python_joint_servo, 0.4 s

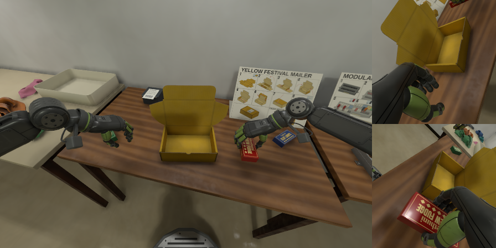R joints 75 66 -81 97 115 -64 -60, 442 -259 115, -1 0 -100, 13 99 0, 52, tips 15 13 124, 21 80 125, 4 81 125, -13 81 121, -27 79 109. L joints 69 75 -66 122 89 -56 -7, 419 237 177, 5 0 -100, -63 78 -3, 30, tips 14 -24 125, 21 -69 125, 4 -69 126, -13 -70 121, -27 -72 109. Torso joints 393. Base. Head 0 45. Camera 104 -1 585, 71 0 -71, 0 -100 0
right.servo_j([1.303, 1.146, -1.415, 1.702, 2.001, -1.122, -1.039])
right.gripper.move(0.052)
right.move_thumb(0.015, 0.013, 0.124)
right.move_index(0.021, 0.080, 0.125)
right.move_middle(0.004, 0.081, 0.125)
right.move_ring(-0.013, 0.081, 0.121)
right.move_little(-0.027, 0.079, 0.109)
left.servo_j([1.200, 1.318, -1.159, 2.131, 1.556, -0.983, -0.122])
left.gripper.move(0.030)
left.move_thumb(0.014, -0.024, 0.125)
left.move_index(0.021, -0.069, 0.125)
left.move_middle(0.004, -0.069, 0.126)
left.move_ring(-0.013, -0.070, 0.121)
left.move_little(-0.027, -0.072, 0.109)
torso.move(0.393)
base.move(0.000, 0.000, 0.000)
head.move(-0.001, 0.785)

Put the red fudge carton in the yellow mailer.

right.servo_j([1.378, 0.879, -1.465, 1.701, 1.889, -1.042, -0.780])
right.gripper.move(0.038)
right.move_thumb(0.014, 0.028, 0.122)
right.move_index(0.021, 0.072, 0.124)
right.move_middle(0.004, 0.077, 0.124)
right.move_ring(-0.012, 0.079, 0.121)
right.move_little(-0.028, 0.078, 0.109)
left.servo_j([1.213, 1.382, -1.145, 2.155, 1.568, -1.019, -0.033])
left.gripper.move(0.031)
left.move_thumb(0.014, -0.024, 0.124)
left.move_middle(0.004, -0.070, 0.125)
left.move_little(-0.028, -0.071, 0.110)
